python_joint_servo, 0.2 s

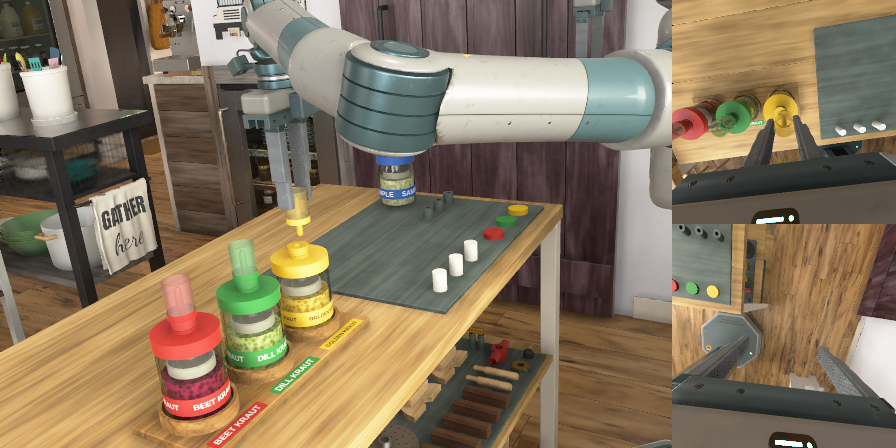R joints 117 86 -81 128 -65 116 -132, 348 -464 278, 0 0 -100, 0 -100 0, 128. L joints 108 62 -92 100 -79 102 -141, 569 419 228, 0 0 -100, -1 -100 0, 34. Torso joints 630. Base. Camera -35 1207 532, 53 -78 -34, -84 -53 -10
right.servo_j([2.035, 1.499, -1.416, 2.229, -1.135, 2.023, -2.306])
right.gripper.move(0.128)
left.servo_j([1.880, 1.078, -1.611, 1.743, -1.381, 1.772, -2.468])
left.gripper.move(0.034)
torso.move(0.630)
base.move(0.000, 0.000, 0.000)

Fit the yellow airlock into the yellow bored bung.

right.servo_j([2.034, 1.499, -1.417, 2.229, -1.136, 2.023, -2.307])
left.servo_j([1.873, 1.089, -1.613, 1.741, -1.394, 1.769, -2.484])
left.gripper.move(0.025)
